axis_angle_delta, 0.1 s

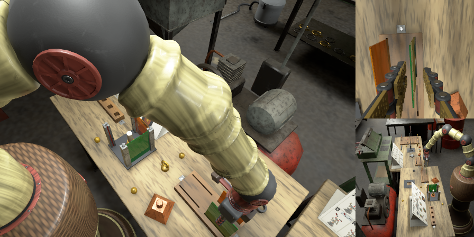R 390 -463 149, 0 1 -100, -98 19 0, 28. Camera 139 -424 863, 51 34 -79, 61 -79 6

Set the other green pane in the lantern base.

position: 0.1 0.0 -0.9; rotation: -0.83 -0.55 0.04 0.3
